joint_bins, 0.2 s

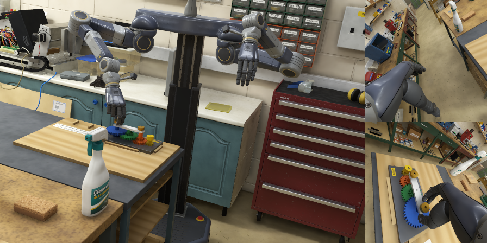R joints 67 100 -116 116 70 -28 26, 430 -205 101, -1 -1 -100, 83 56 -1, 33, tips 15 22 124, 24 71 125, 6 71 125, -10 41 63, -22 40 58. L joints 66 94 -50 108 81 -99 38, 448 277 360, 0 0 -100, -100 0 0, 96, tips 15 12 123, 21 -106 124, 4 -106 125, -13 -107 122, -28 -104 102. Torso joints 649. Base. Camera 2034 261 724, -93 -11 -34, -16 98 11

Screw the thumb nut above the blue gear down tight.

132 121 135 114 201 124 24 90 128 128 128 128 128 128 128 128 128 128 128 129 128 128 128 128 128 128 128 128 128 128 255 128 128 128 128 128 128 128 128 128 128 128 128 128 128 128 128 128 128 128
